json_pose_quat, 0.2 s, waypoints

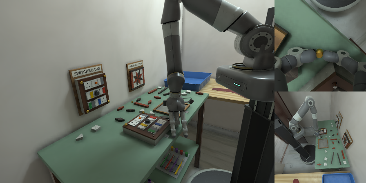R 345 -119 822, 1 0 -100, 4 100 0, 11, tips 0 -20 156, 30 119 162, 0 15 158, -30 122 159. Base. Camera 532 602 1291, 2 -94 -33, -100 0 -8
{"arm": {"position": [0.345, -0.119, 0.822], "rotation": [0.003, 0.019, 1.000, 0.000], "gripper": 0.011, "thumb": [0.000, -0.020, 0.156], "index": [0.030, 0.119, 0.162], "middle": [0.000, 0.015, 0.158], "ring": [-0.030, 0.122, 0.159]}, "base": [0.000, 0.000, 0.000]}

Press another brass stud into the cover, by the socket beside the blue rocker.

{"arm": {"position": [0.345, -0.120, 0.832], "rotation": [0.002, 0.019, 1.000, -0.001], "gripper": 0.000, "thumb": [0.000, -0.015, 0.155], "index": [0.030, 0.111, 0.168], "middle": [0.000, 0.007, 0.156], "ring": [-0.030, 0.113, 0.165]}}
